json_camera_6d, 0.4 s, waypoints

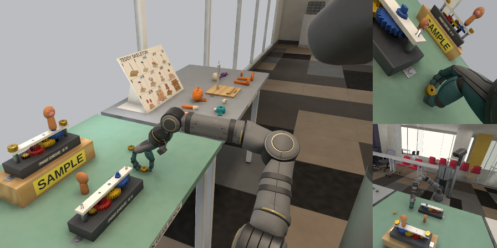R -143 148 905, 1 89 45, -96 -13 26, 28, tips 13 19 105, 20 60 105, 6 59 105. Base. Camera 548, 0 -90 -44
{"arm": {"position": [-0.143, 0.148, 0.905], "rotation": [-0.290, 0.430, -0.855, -0.957, -0.126, 0.261], "gripper": 0.028, "thumb": [0.013, 0.019, 0.105], "index": [0.020, 0.060, 0.105], "middle": [0.006, 0.059, 0.105]}, "base": [0.000, 0.000, 0.000]}

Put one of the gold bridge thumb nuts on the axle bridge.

{"arm": {"position": [-0.143, 0.149, 0.904], "rotation": [-0.290, 0.431, -0.855, -0.957, -0.126, 0.261], "gripper": 0.007, "thumb": [0.013, 0.023, 0.105], "index": [0.020, 0.055, 0.105], "middle": [0.006, 0.055, 0.105]}, "base": [0.000, 0.000, 0.000]}
